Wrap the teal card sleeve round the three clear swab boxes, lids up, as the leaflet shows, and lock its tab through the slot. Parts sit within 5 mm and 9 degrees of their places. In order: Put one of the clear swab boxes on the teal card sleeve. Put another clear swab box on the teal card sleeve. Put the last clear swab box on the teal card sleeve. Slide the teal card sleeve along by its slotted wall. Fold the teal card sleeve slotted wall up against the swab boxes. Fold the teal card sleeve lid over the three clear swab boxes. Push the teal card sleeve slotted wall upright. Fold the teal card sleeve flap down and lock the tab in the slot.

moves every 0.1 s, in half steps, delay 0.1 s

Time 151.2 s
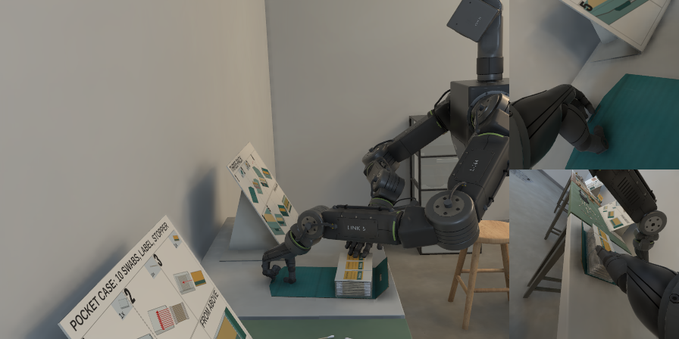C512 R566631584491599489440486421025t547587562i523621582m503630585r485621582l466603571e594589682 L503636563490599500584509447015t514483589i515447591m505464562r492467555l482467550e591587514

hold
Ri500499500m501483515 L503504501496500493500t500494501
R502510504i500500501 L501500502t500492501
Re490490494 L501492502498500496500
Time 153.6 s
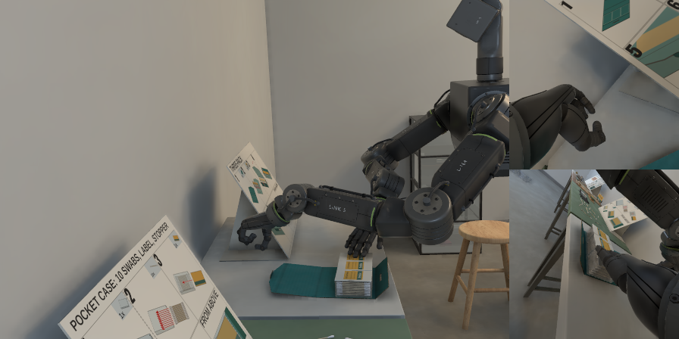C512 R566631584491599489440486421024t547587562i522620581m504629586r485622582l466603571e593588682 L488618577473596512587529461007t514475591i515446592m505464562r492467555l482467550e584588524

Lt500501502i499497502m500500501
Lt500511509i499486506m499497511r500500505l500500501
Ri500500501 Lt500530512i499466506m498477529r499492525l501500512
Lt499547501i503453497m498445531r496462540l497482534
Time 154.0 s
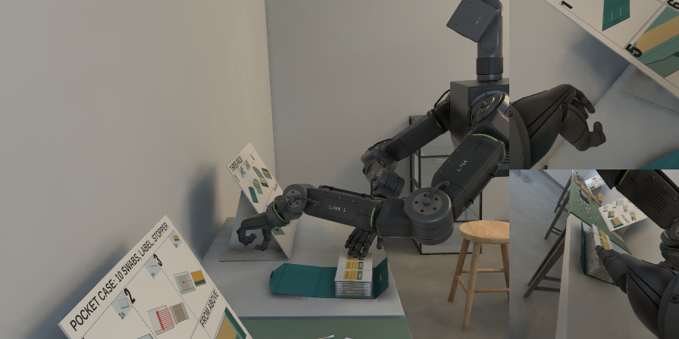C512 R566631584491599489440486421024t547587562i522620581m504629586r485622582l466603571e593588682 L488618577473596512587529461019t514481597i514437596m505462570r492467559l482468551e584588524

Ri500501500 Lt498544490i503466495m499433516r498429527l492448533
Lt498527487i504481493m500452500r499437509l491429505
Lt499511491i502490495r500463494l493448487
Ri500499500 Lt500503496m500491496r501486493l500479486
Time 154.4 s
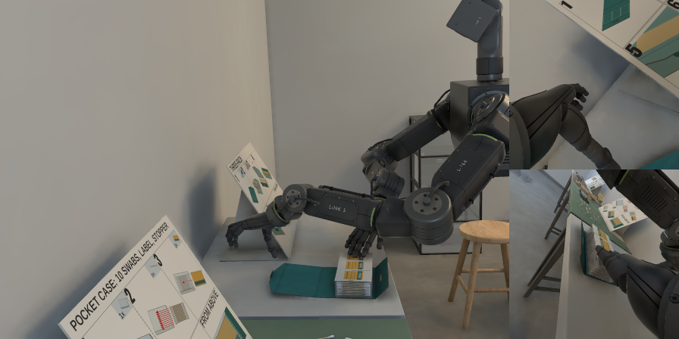C512 R566631584491599489440486421025t547587562i522621581m504629586r485622582l466603571e593588682 L488618577473596512587529461081t512529591i517395592m503396594r489400594l474408582e584588524

Lr500492495l501493492
L498504501t500495504i500505504m500504504r500503503l503502502
R503506501 L491512504t500490509i500511509m500511509r500508506
L485524505498502501500t500490508i500507506m500506505r500506504l501503504
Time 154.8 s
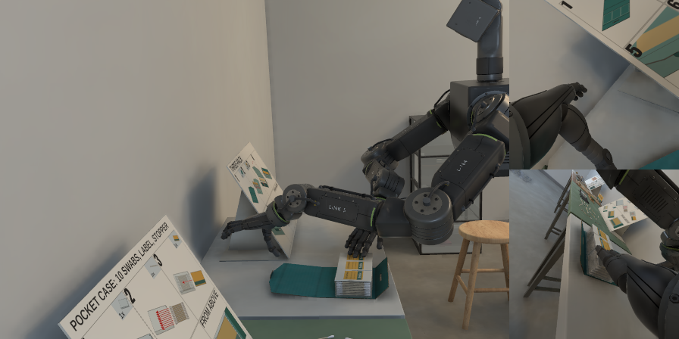C512 R566631584491599489440486421024t547587562i522620581m504629586r485622582l466603571e593588682 L488618577473596512587529461081t512528592i518393592m503393594r490393591l475398574e583588524

R501506502m501486512 L483536506t500497501i500501500m500500499r500504503l501503503
R501506502 L485544505t500505496i500504502m500503501r500501501l501501501
L493548504t500502499m500504503r500503503l501504503
R503504501 L498540501
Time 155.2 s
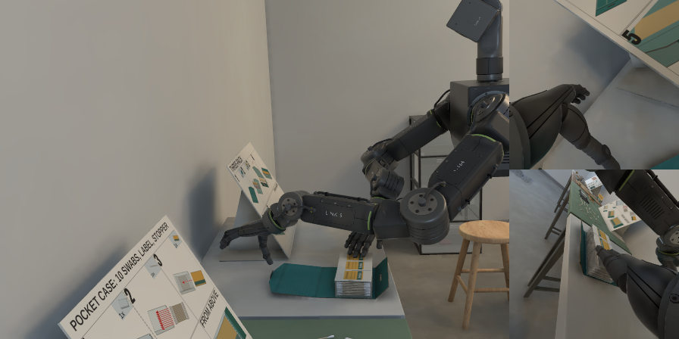C512 R566631584492599490440487421024t547587562i522620581m504628586r485622582l466603571e593588682 L485624578473596512587529460081t512525594i518399597m503399598r490399595l476401577e582589528

L504528500t500497502l500502502
L509516500t500496502
L513508498t500496502m500501500
Rm500488511 L514502497t500495502i500503501m500502500
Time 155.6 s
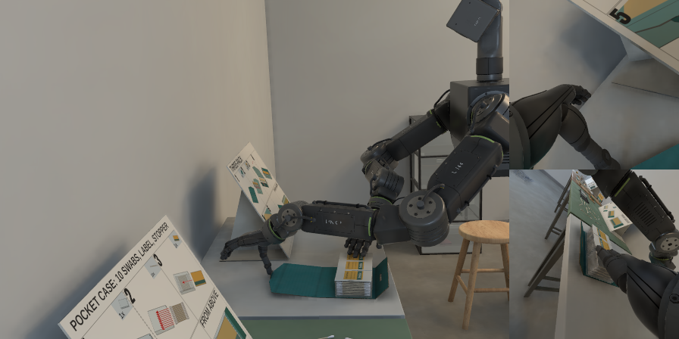C512 R566630584492599490440487421024t547587562i522620581m504627587r485622582l466603571e592588682 L485629578473596512587529460081t512521597i517402599m503402600r490401597l476404580e583591528

L514500497t500501500i500500501m500500499
Rm500489511 L515490499t500499501i500499500m500500501
L519476497t500495503i500501501m500501501
Rm501489510 L525456496499498498500t502502499i500500499m500499500
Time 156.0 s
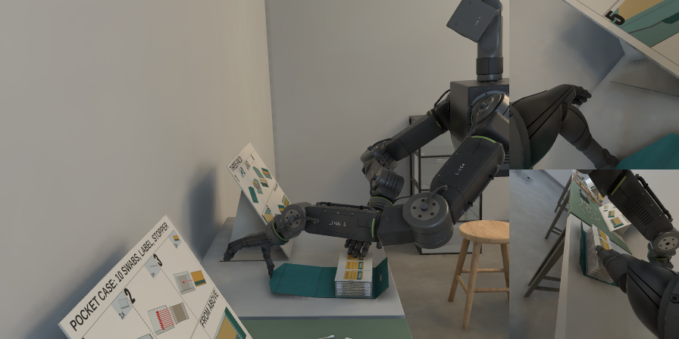C512 R566630584492599490440487421024t547587562i522620581m504628587r485622582l466603571e592588682 L487629577473596512587530460081t512517599i517402599m503402601r490401597l476404580e585591526

L531438495499498494500t502504498
L538430495497496490500t502508496i500499499
Rm499490509 L541430493494496487500t503510496
R499498498 L539442494494496487500t503511495
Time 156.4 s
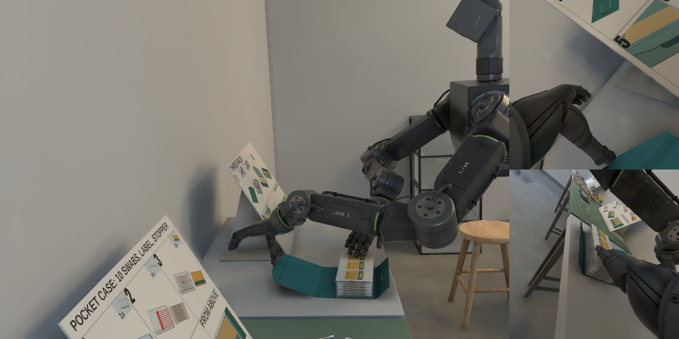C512 R566630584492599490440487421024t547587562i522620581m506627588r485622582l466603571e592588682 L492619576476596510588527461081t511513601i517402599m503401600r490401597l476404580e586588521

R495486494m498491508 L535456494495498489500t504511495
R490470489m498491508 L527466495497498490500t502507496
R491458491m497493506 L521476496t501504498
R515452490504504496500 L517480498499500494500
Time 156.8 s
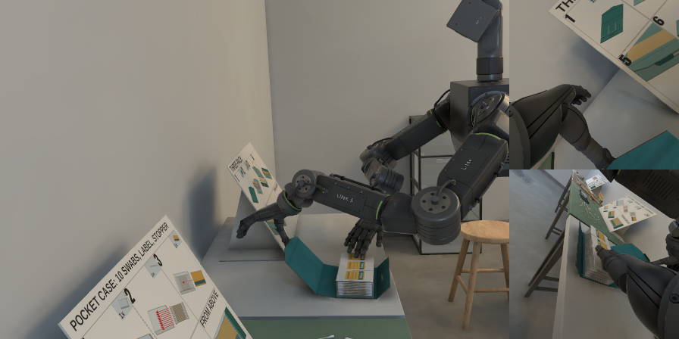C512 R565628582493599491440488421020t547587562i522620581m504620594r485622582l466603571e590586680 L497612575481598507590520462081t514524596i517402599m503401600r490401597l476404580e586586518

R556452487508510494500m499506495 L515484499498500496500
R592464483508516494500m501509492e493500463 L513486500498500496500t501500499
R611482480506522495500m501508492e488494454 L513488500498498496500
R614504478503528496500m501504495e482484446 L513488500t500499500
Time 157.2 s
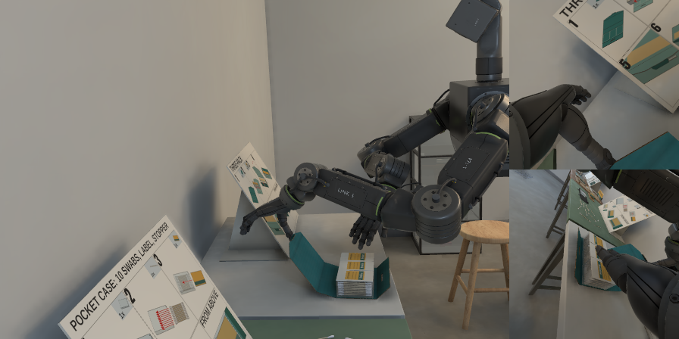C512 R574621580495600495435493424023t547587562i522620581m503626589r485622582l466603571e589585675 L500610575484598507591518462081t514525595i517402599m503401600r490401597l476404580e586585517

R614522477501530497500e472462431 L515488499498500496500t499500500
R604538479502530499500m500501499e459428413 L517488498498500496500t500501500
R588552483500526500500e459408400 L520486499497500495500t499502499
R562560494500520500500e474432417 L523484497497498495500t501502499
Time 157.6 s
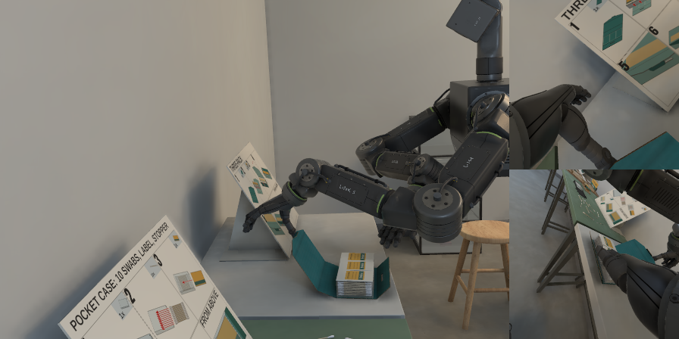C512 R592624576496600496423494436024t547587562i522620581m504629586r485622582l466603571e583576662 L502608574486599506591516462081t514524596i517402599m503401600r490401597l476404580e586584516

R537564502e496486457 L530480496496498493500t500501499
R517556507e512528492 L549476491495496489500t502501499
R503542510e515540512 L579468487494496483500t500501499e513464460
R491524509e513532521 L603468482491494478500t501501499e520440441
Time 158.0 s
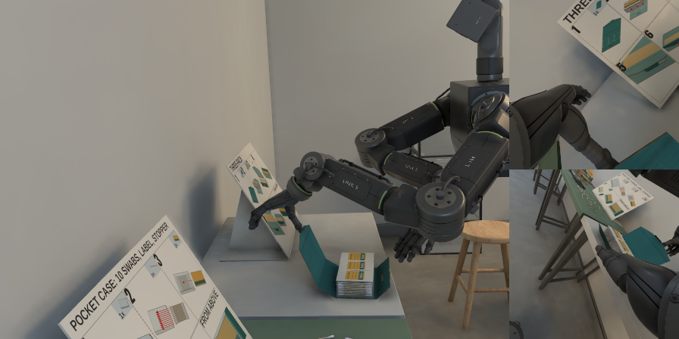C512 R598635576496600496419494441024t547587562i522620581m504629586r485622582l466603571e584576657 L507605573490599504593511464081t515525595i517402599m503401600r490401597l476404580e588581513

R481510507e509522522 L615478476489494474500t498501499e522420433
R478502505e507516523 L611496476490494471500t500501499e521420440
R480498505e505516520 L601512478490494471500t498501499e521432453
R487496504e508516516 L588526483491494469500t501502499e512446467
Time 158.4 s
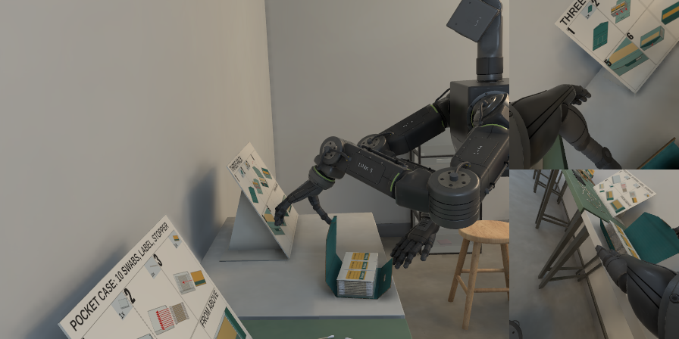C512 R595637577496600497419495441024t547587562i522620581m504629586r485622582l466603571e585579661 L525602569503600498594496467081t514526594i517402599m503401600r490401597l476404580e591569502

Re509518513 L577536484489492465500t499502499e504458480
R497496504e510520511 L567546486487492462500t501502499e495466494
R497496504r499500500e512520510 L559554488487490457500t499501499e486476503
Re512520510 L551564490487492457500t501500500e480484510
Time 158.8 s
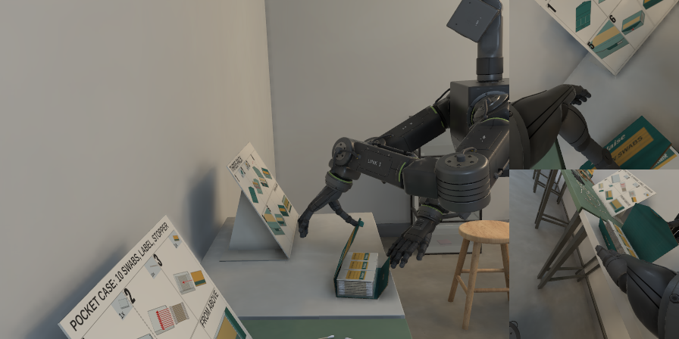C512 R593636577496600497419495441024t547587562i522620581m504629586r486621582l466603571e586582663 L538609567522597493593476471081t514528593i517402599m503401600r490401597l476404580e592563500

R498498501e513520507 L543572492488494459500t501501500e477490516
R498498501r499501499e513522507 L537572493490498467500t500501500e480492514
Re513520507 L535564494494498479500t501501500e489492505
R499498503e513520507 L535550494t502500500e499494498
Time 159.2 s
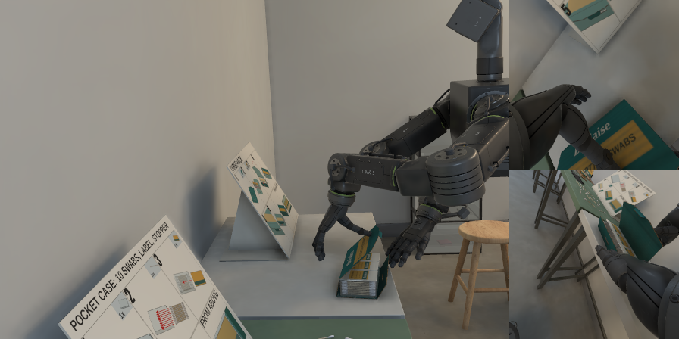C512 R593636578496600497419495441024t547587562i522620581m504629586r485621582l466603571e588585665 L546620565544589488586455476081t514529593i517402599m503401600r490401597l476404580e589561502

R497496504r499501498e513518507 L530536494498500496500t503499500
R495494503 L525524496t501499500
R491492504 L515512499
R485488505r499501499e488482504 L509506500t500499501
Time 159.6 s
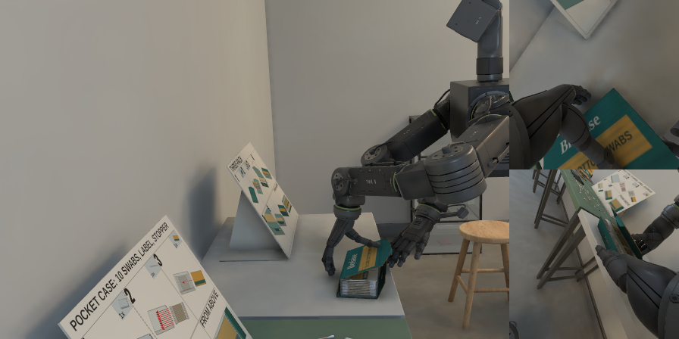C512 R592636578496600496419495441024t547587562i522620581m504629586r485621582l466603571e590587666 L551626564546588487585452477081t516528593i517402599m503401600r490401597l476404580e590561501

R479482506r499500500 L506502499501500502500t498500500
R474480506 Lt498500500
R474482506r499501499 L506500499502500504500t500501500
R477486507r499501499 L507500501t500500501m500501500
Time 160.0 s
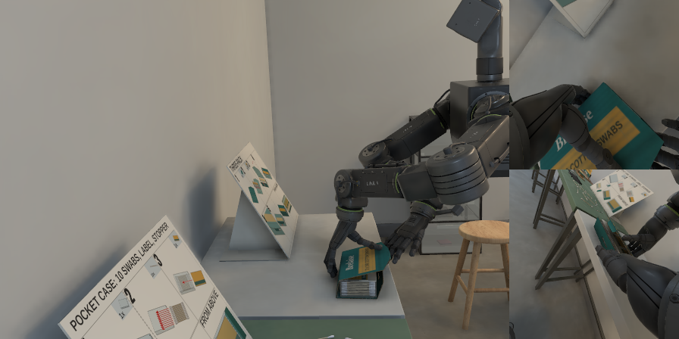C512 R588633578496600496419495441024t547587562i522620581m504629586r485620583l466603571e588584667 L551627564546588487585452477081t514528593i517402599m503401600r490401597l476404580e590561501

R479492508 L507500501500500504500t499497502i500498499
R483496506r499502498 L507500501t498495502
R487498504 L507500501t498495503
R490502503r498503497 L509502500501500506500t499495503m500501500
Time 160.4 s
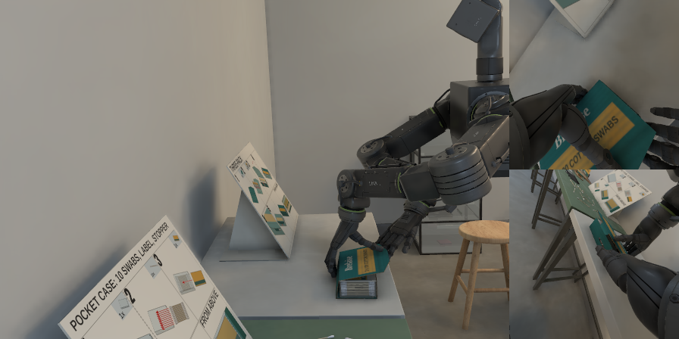C512 R585632579496600496419495441024t547587562i522620581m504629586r486620584l466603571e587583669 L552627564544589488586454477081t514525595i517399597m503400599r490401597l476404580e591561500

R495506503r498503496 L509504500504500512500t499496503r500502501l500502501
R499508503 L511506499505500518500t500495502i501504502m500503501r500504502l500504503
R503510501 L511508499505500520500r500502501
R507510501r497503496 L509508500506500521500t500496501i501506503m501505502r500502501l500503502
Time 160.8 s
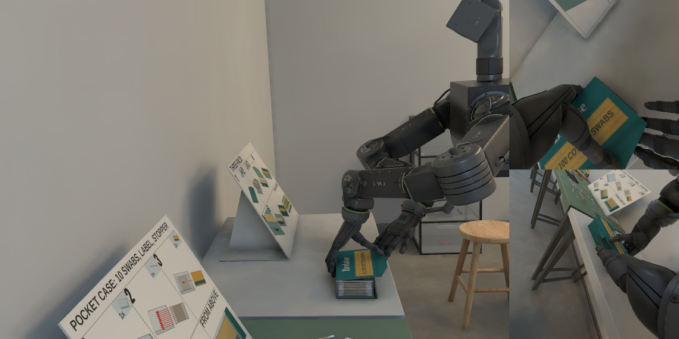C512 R584633579496600496419494441024t547587562i522620581m504628586r487621583l466603571e587583669 L552628563538592489589461476081t513520598i517399597m503399599r490402598l476407582e594561498

R513510500 L504506504508500525500r500502501
R521508503m500502498r496503496 L501506506509502527500l500501501
R534504505r496503495 L500504504509502531500t500496502r500502501
R542500512e504506500 L498502501510500533500t500496502i500504502m500502501
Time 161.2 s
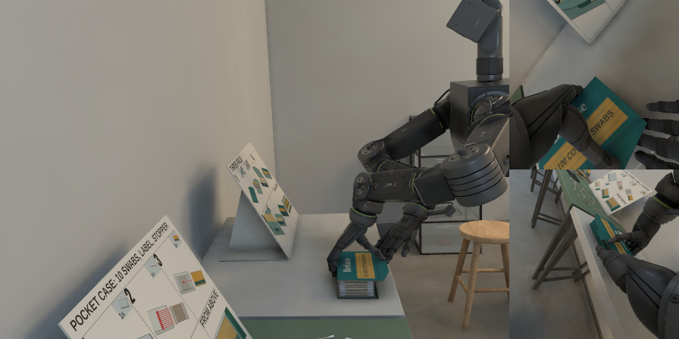C512 R586635579496600496419494441024t547587562i522620581m504629586r484622582l466603571e588585669 L552629564525597493593474475081t513519598i517402598m504403601r490404599l476409583e597561496

R547496519r501502497e498494501 L501500497509500536500
R545494522r502501498e485472496 L502498495511500535500i500502501r500501500l500501501
R536490522e473450491 L504498494508500530500l500501501
R525492519e472448489 L504498494506500521500t498497501
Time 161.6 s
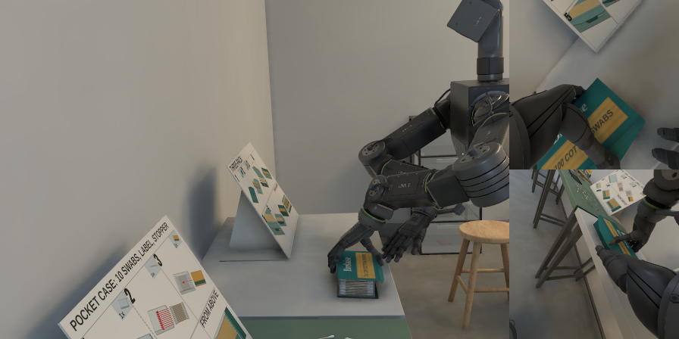C512 R593634582495600496419494441025t547587562i522620581m504629585r484622582l466603571e587582669 L551629563507600498596493474081t514518599i517404600m503404601r490405599l476409584e603560493

R515494512r500502498e480462492 Lt498499500i500500501
R508498507502500499500 Lt497501499i500499500m500499500r500499500
Lt498502499
hold
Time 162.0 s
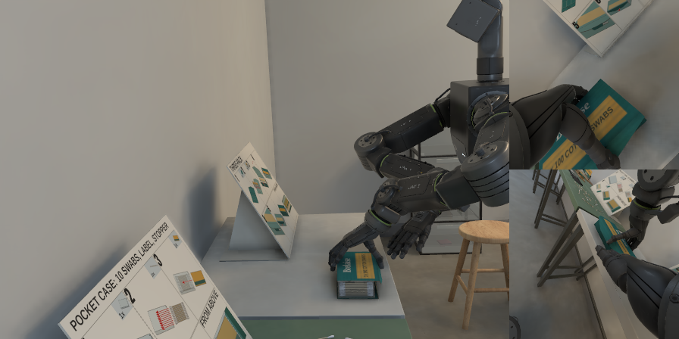C512 R595633584496600496419494441025t547587562i522620581m504629585r485623580l466603571e584577668 L551629563500600499597500474081t513518598i518402599m503404601r490405599l476410584e604560492

hold
Lt499501500
Li500500499
Lr500501500
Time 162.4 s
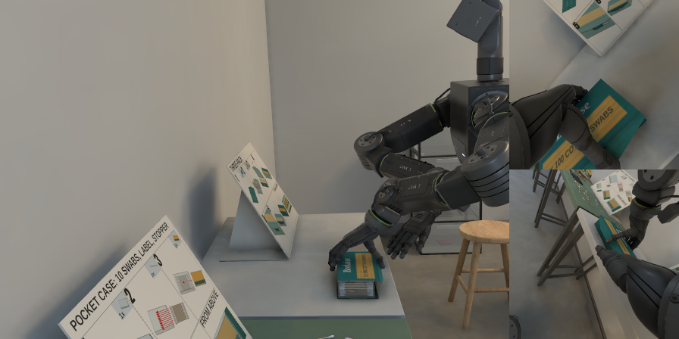C512 R595633584496600497419495441025t547587562i522620581m504629585r485623580l466603571e584577667 L551629563500600499597500474081t513520598i518402599m503404601r490404599l476410584e604560492

Li500500501
Lt499497501i500501501
Lt499498501i500500501m500498499r500496498l501497498
Lt499500500i500501500m500505503r500504502l500502501
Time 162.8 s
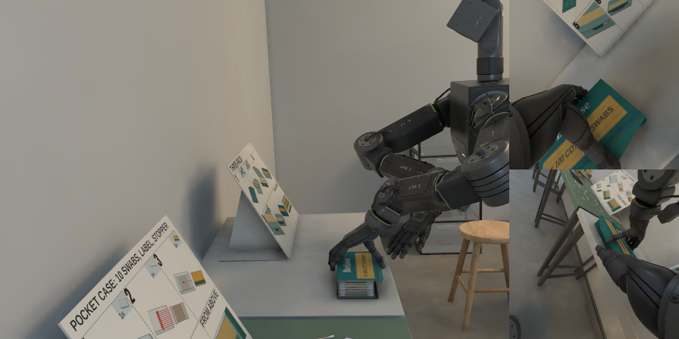C512 R595633584496600497419495441025t547587562i522620581m504629585r485623580l466603571e584577667 L551629563500600500597500474081t513520598i518402599m503404601r490405599l476410584e604560492

L499500503m500505503r500504503
Lm500505503
L499498503t499496502i500502501m500500499r500502501
L498496501t499492503i500504502m500500499
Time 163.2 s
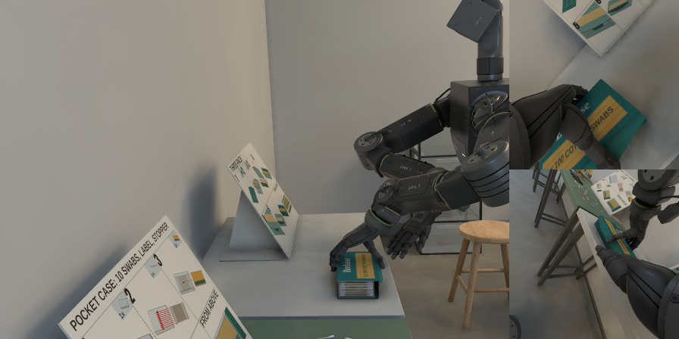C512 R595633584496600497419495441025t547587562i522620581m504629585r485623580l466603571e584577667 L551629563500600500597500474081t513521598i518402599m504408604r490408602l477412585e604560492

L498496501t500491503
L498496501i500504502r500501500
Lt499494502i500506503m500502501l500501501
L501496502t499495502i500507503
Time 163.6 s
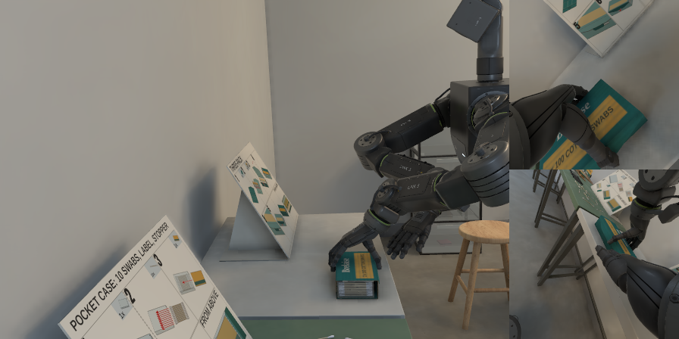C512 R595633584496600497419495441025t547587562i522620581m504629585r485623580l466603571e584577667 L551628563500600500597500474081t513514601i518404600m504408603r490410602l476412585e604560492

Lt499494502m500502501r500501500
Li500507503m500502501
hold
hold
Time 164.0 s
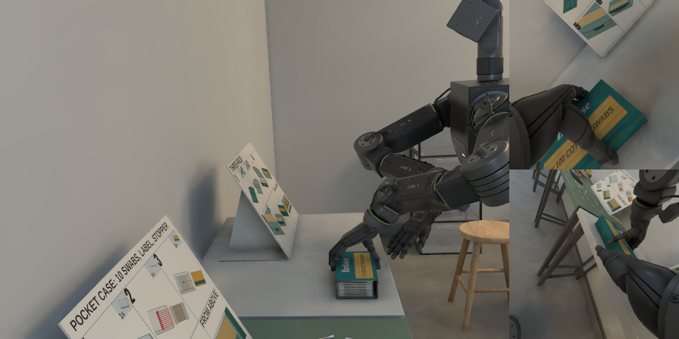C512 R595633584496600497419495441025t547587562i522620581m504629585r485623580l466603571e584577667 L550628563500600500597500474081t513513602i518404600m504409604r490410602l476412586e604560492

Lr500502501
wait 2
L502500504502500504500
L501504502501502506500
L499506503502502508500
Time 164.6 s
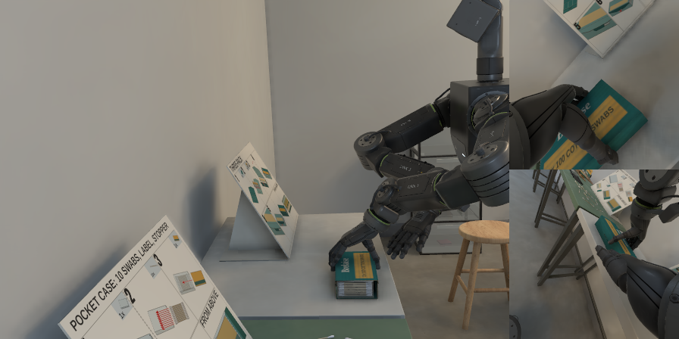C512 R595633584496600497419495441025t547587562i522620581m504629585r485623580l466603571e584577667 L550628563499600500597501474081t513513602i518404600m504409604r490411602l476412586e604560492

L499506503502500508500
Lt498496501m500502500l500502501
hold
hold
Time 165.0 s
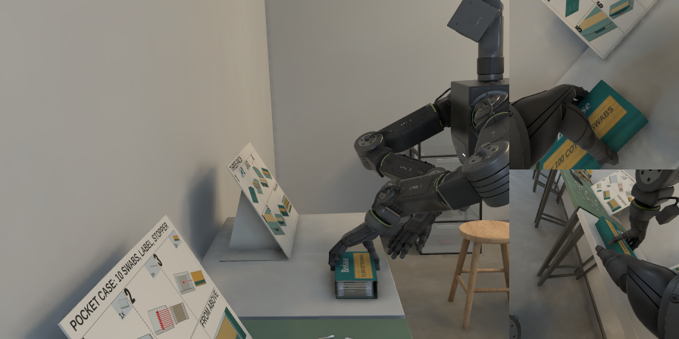C512 R595633584496600497419495441025t547587562i522620581m504629585r485623580l466603571e584577668 L550628563496600501596504474081t513514601i518404601m503410604r490411602l476413586e604560492

Ll500499500
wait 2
R502496504 L498504501t500498500i500503501m500501500
R501494506 Lt501500500i500500501m500501500r500500501
R500490509e495486503 L498502501t500501499i500499499m500499499r500499500l499497498
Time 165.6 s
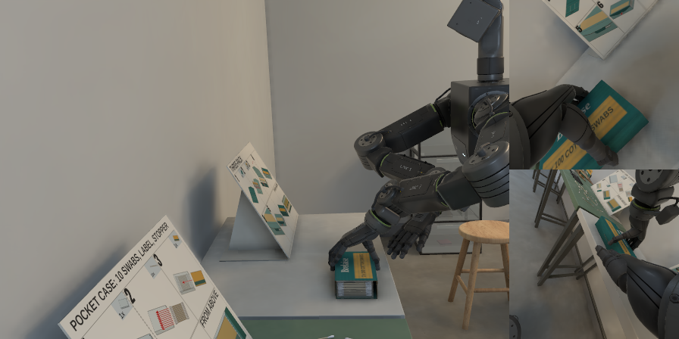C512 R595633584496600497419495441025t547587562i522620581m504629585r485623580l466603571e584577668 L550628563496600501596504474081t513515601i518403600m503410604r490411603l476413586e604560492

R500484513e491476504 L501500502t500501499i500499499m500497499r500498499l500498498
R501476520e486462507 L501494502t499501499i500498498m500496498r500497498
R502468526e484454513 L503482501t499502499i500496497m500496498r500496498
R504460534e482444518 L504458500t501506497i500496496m500492495r500490494l500492494
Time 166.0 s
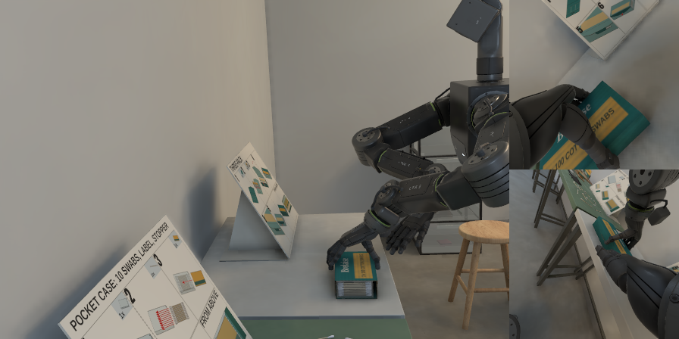C512 R595630587496600497419495441025t547587562i522620581m504629585r485623580l466603571e582572669 L549628563495600501596505474081t513518599i517401600m503407602r490408601l477413586e605560492

R502452539e484438526 L504430500t501506497i500492493m500492496r500490494
R503450541e488440529 L504406503t499503498i500495496
R501454538e491448531 L503394501t499500499i500499498
R501462533e496458527 L503402501i500503502
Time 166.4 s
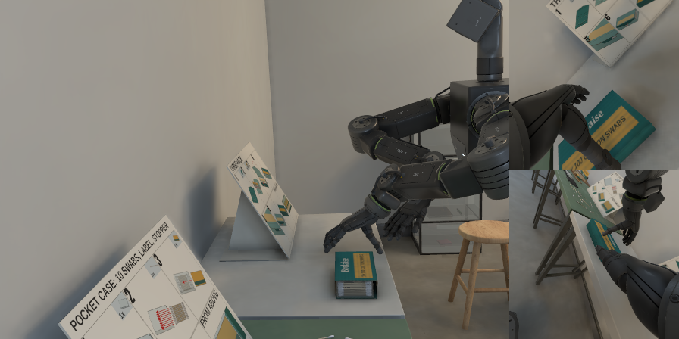C512 R595622593495600496419494441025t547587562i522620581m504629585r485623580l466603571e580562674 L550614563495600501596505474081t513522597i517396595m503399598r489398595l477407582e607555490

R502470526e497468521 L503422501
R501480515 L504452503i500502501
R502490508 L503476501l500497498
hold
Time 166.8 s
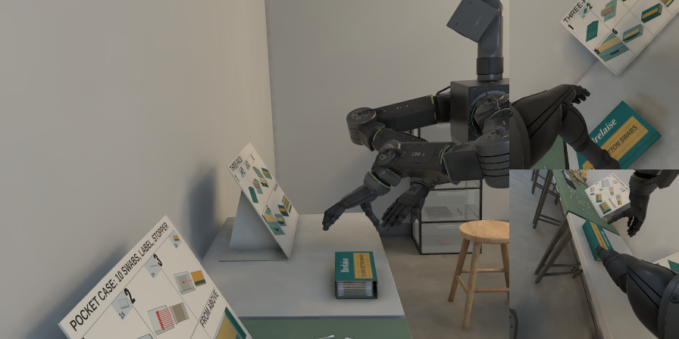C512 R595618596496600497419495441025t547587562i522620581m504629585r485623580l466603571e579558677 L550604563495600501596505474081t513522596i517399597m503399598r489398595l477406582e608552489

Ll499497497
Ll499496497
hold
hold
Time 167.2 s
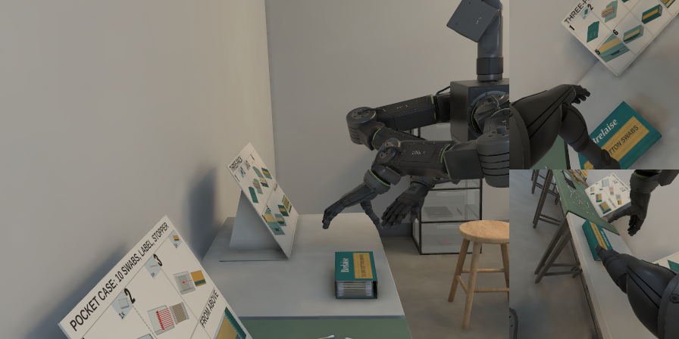C512 R595618597496600497419495441025t547587562i522620581m504629585r485623580l466603571e579558677 L550604563495600501596505474081t513522596i517399597m503399598r489398595l476402578e608552489

hold
hold
hold
hold
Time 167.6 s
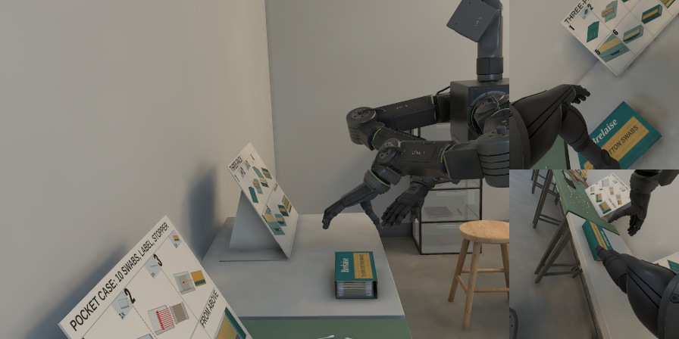C512 R595618597496600497419495441025t547587562i522620581m504629585r485623580l466603571e579558677 L550604563495600501596505474081t513522596i517399597m503399598r489398595l476401577e608552489

hold
hold
hold
hold
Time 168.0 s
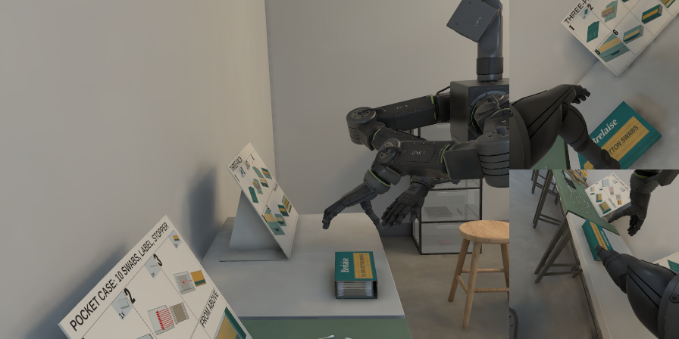C512 R595618597496600497419495441025t547587562i522620581m504629585r485623580l466603571e579558677 L550604563495600501596505474081t513522596i517399597m503399598r489398595l476401577e608552489

done
